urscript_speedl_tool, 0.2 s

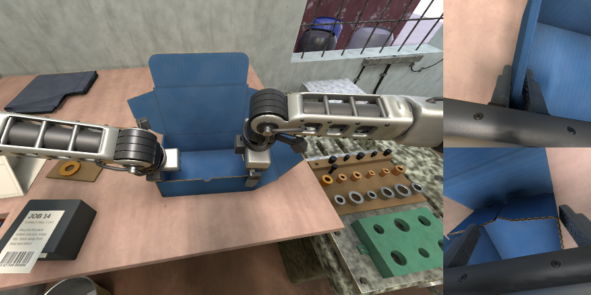R 72 395 297, -3 97 23, -1 23 -97, 110. L -159 430 300, -5 90 43, 100 1 9, 16. Base. Head 0 49. Camera 469, 0 75 66, 100 0 0

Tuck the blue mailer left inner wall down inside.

speedl(in_tool([0.002, -0.002, 0.001, 0.00, 0.00, 0.00]), a=5) # right
rq_move(1) # right
speedl(in_tool([-0.013, -0.002, 0.025, 0.00, 0.00, 0.00]), a=5) # left
rq_move(236) # left
set_base([0.000, 0.000, 0.00])
set_head([0.00, 0.00])
